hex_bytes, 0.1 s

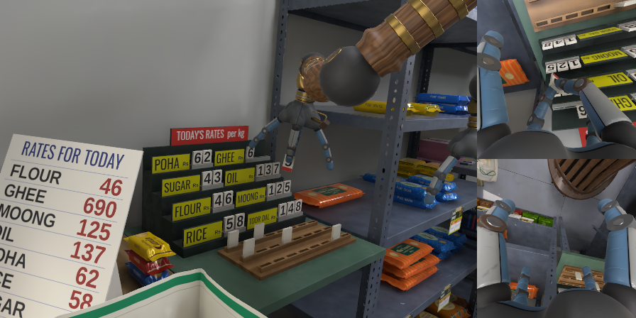R 604 255 928, 0 100 0, -98 0 -19, 195, tips 0 -110 179, 109 0 179, 0 109 179, -109 0 179. L 179 222 1172, -13 98 15, -27 11 -95, 3, tips 0 11 179, 126 0 172, 0 -12 179, -127 0 172. Base. Camera 436, 1 20 98, 100 -7 0

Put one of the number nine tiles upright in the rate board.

8008008008008008000008008008008008008008008008008008008007977BD7E282F7D15E0FFF800800800800800800800800800800800800800800800
